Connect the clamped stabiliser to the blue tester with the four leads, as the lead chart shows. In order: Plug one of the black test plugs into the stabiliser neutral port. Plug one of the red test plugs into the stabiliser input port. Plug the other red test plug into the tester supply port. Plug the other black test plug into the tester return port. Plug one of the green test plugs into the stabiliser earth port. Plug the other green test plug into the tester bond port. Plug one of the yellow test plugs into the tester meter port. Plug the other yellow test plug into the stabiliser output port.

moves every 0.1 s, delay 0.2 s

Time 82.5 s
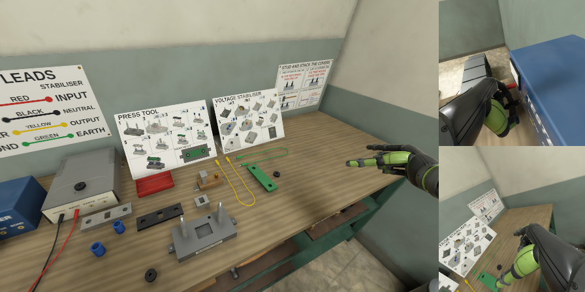C537 R591570336451550571582500557072t515488623i515606624m506543574r490540566l479539560e631554222 L312643312489588547591489540001t519465605i525442609m506455563r490457556l478458551e370587230

L500498505i504524481m500500499r500499499
L499498506i505523482l500500499
L498498507
L498498508
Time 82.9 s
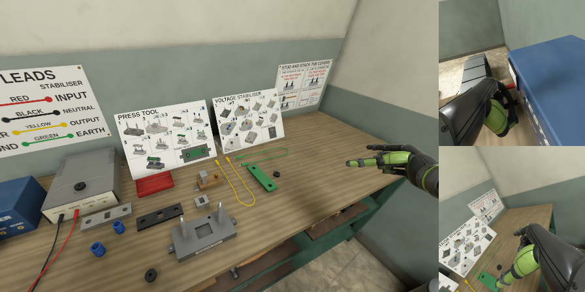C537 R591570336451550571582500557072t515488623i515606624m506543574r490540566l479539560e631554221 L312643313490587547591489540000t517464605i519443608m506455563r490457557l478459552e370587230

L498498509
L498497509
L498497509
hold
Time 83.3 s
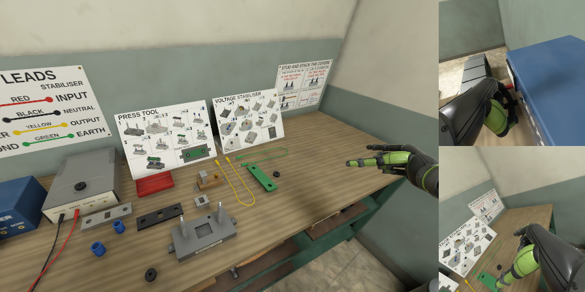C537 R591570336451550571582500557072t515488623i515606624m506543574r490540566l479539560e631554222 L311643315489588547591489540000t517464605i518443608m506455563r490457556l478459551e369587233

L499498509
hold
L500498506
hold
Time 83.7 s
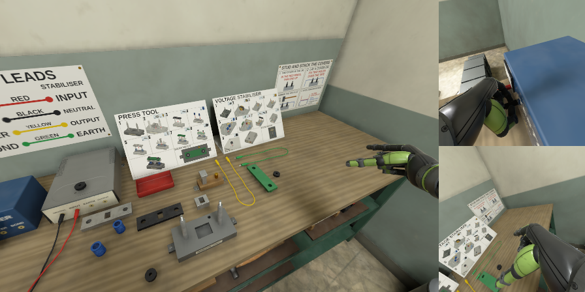C537 R591570336451550571582500557072t515488623i515606624m506543574r490540566l479539560e631554222 L311643315489588547591489540000t516464605i518443608m506455563r490457556l478459551e369586234

hold
L500498504
L501498501t506479488e499497497
L501499499e499497495
L502499498
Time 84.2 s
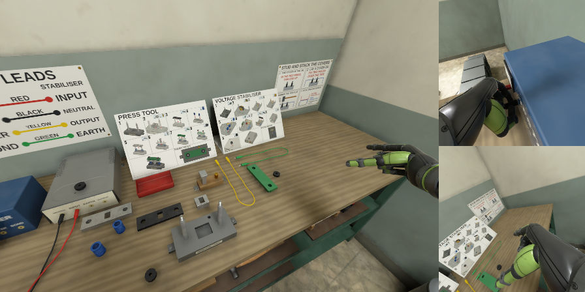C537 R591570336451550571582500557072t515488623i515606624m506543574r490540566l479539560e631554222 L311643315489587547591489540000t517464605i518443608m506455563r490457556l478459551e369586233

hold
hold
hold
R502500499t500511502i500489502 Lt502488495i502513492
R503499500 Lt499500500i500501500
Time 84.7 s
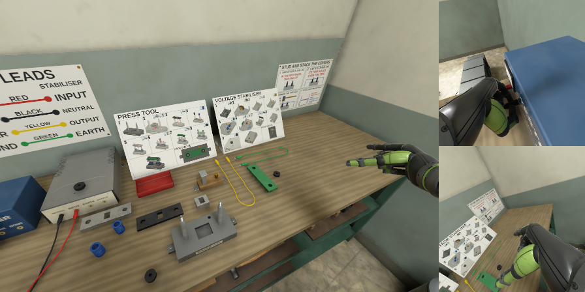C537 R591570336451550571582500557072t515488623i515606624m506543574r490540566l479539560e631554221 L312642314490587547591489539000t518464605i519443608m506455563r490457556l478459551e369585231

R505499500499499500500t500513501i500487500 Lt499502500i498498500
R506499500t500509496i500489492 Lt500505501i497497499
R507498500499498499500t500509492i500489487 L501499499t500509500i498492498m500501503r500501502l500501501
R508498500499498499500t500510486i501489484 L501497497t499508502i498491498m500501507r500504504l501502505
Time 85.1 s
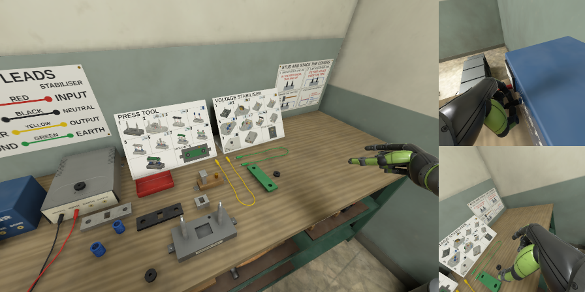C537 R592570336450551571582500557050t515501625i515590625m506543574r490540566l479539560e631554221 L312642314490587548591489539003t518466606i519440609m506455563r490457556l478459551e369585231

R511497499499498499500t501510486i501490490 L502493494t499503500i498492499m500502507r500501505l501501504
R512497499499497499500t501512489i501490495 L502488491i499494500m500500507r500501503
R513496499498497498500t501512495i501491499 L505478489501501500500i499496500m500500505r500499504l501500504
R515496499498497498500t501507498 L509469487502502501500i500501501
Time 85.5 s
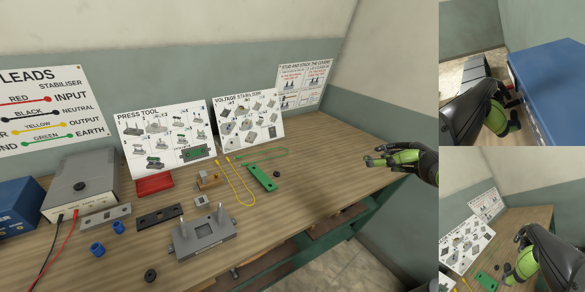C537 R596569336449553568580500560029t516515610i516575608m506543574r490540566l479539560e631552219 L312640313490587547591489540014t517473607i517432607m506457570r490459560l478460555e369585230

R517496500498496498500t500502500i500496500 L513461488503504502500i500503501r500499503l500501504
R519497500497496498500i500498500 L515454492504507502500m500500501r500500502l500500502e505499477
R520497500497496498500 L516449498506509503500i500502500l500500501e504498481
R521496501497495498500t500503500 L518446504508511503500r500501501e504500485
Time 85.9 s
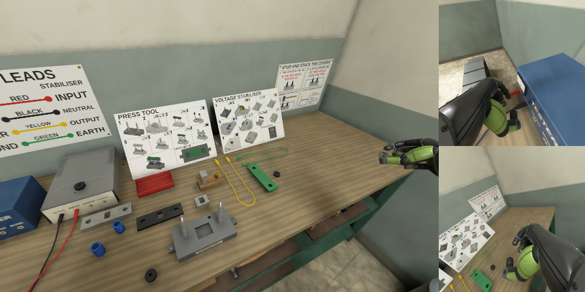C537 R602568336447556563577500564017t517524607i517567608m506543574r490540566l479539560e631551217 L317626308490585551593490535013t517472606i517432608m506457574r490458564l479461559e371586221

R521495501497495497500t500502499i500498499 L521451507509513503500e505502488
R521495501497495497500t501507497i501493497m500500498r500500498l500500498 L526456511509514503500r500501501e505504491
R521496501497495497500t500502499i500498499m500501500r499500500l500500499 L533464514509514503500e504504494
R520496501498495497500t501501501i500502501r500500501l500500501 L539473517509514502500e504506495
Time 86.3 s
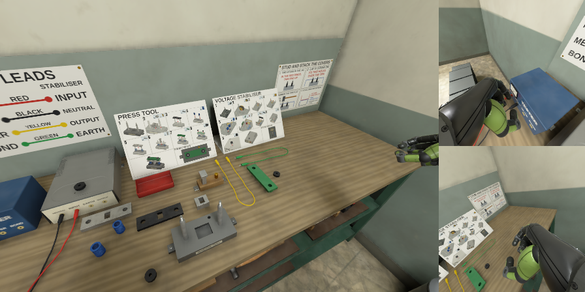C537 R611567336445561557572500569014t517526606i517566607m506543574r490540566l479539560e630550216 L325604310496578562598491517012t517472606i517433608m506457574r490459565l479461560e373586214

R520494501498495497500i499504502m500500501r500500501l500500501 L545480520509515501500e504506497
R521494501497495497500 L549484521509515501500e503506500
R521495501497495497500 L550486523508514500500e500503503
R520496501498495497500 L550487524508514500500e499503507
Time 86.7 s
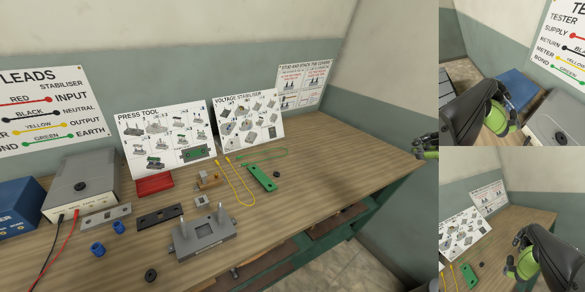C537 R620565336443565550566500575012t518528607i517566608m506544574r490540566l479539560e630551218 L344593318509570571600494494012t517472606i517433608m506457574r490460566l479461560e374588212

R520495501498495496500 L549486525507515500500e496498510
R520495501498495496500 L548486526507515499500e494496514
R519495500498496497500 L547487528506515499500e492494519
R517495500498496498500 L546487528506515499500e490489521
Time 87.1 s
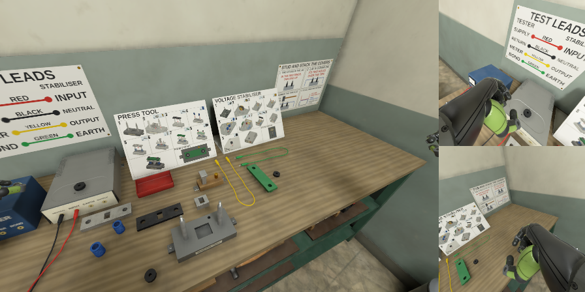C537 R629563336443570543560500580012t518528607i517566608m506543574r490540566l479539560e631554223 L366586328524562575596496472012t517472606i517433608m506457574r490460566l479461560e374589215

R516496501498497498500 L546486528505515499500
R515496500499497498500 L545486526505514499500
R513496500499497498500 L547486524505514498500
R511496500499498498500 L549486522504514498500e490473528
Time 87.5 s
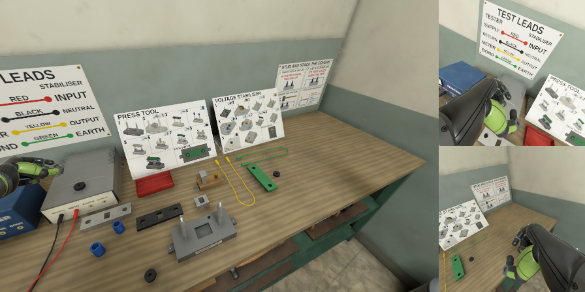C537 R637562335443573538556500583012t518528607i517566608m506543574r490540566l479539560e631556229 L388580340541555572587498452012t517472606i517433608m506457574r490460566l479461560e369584224

R510496500499499498500 L551485519503513499500e490466530
R508497499499499499500 L551485515503511500500e492461531
R506498499500499499500 L545487511502509500500
R505498499500499499500 L538489508501507500500
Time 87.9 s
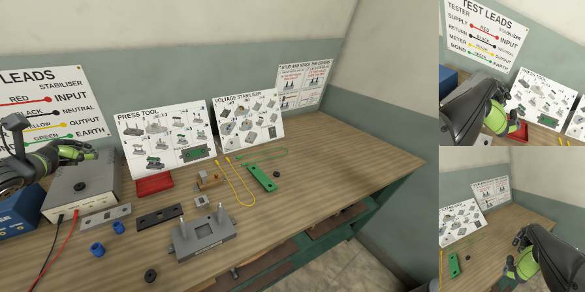C537 R642561335443575535553500585012t518528607i517566608m506543574r490540566l479539560e630557233 L411575349556551565576499435012t517472606i517433608m506457574r490460566l479461560e365573236

R503497498 L527492504501505500500
R502497499 L516495502
L506497500
L501498499
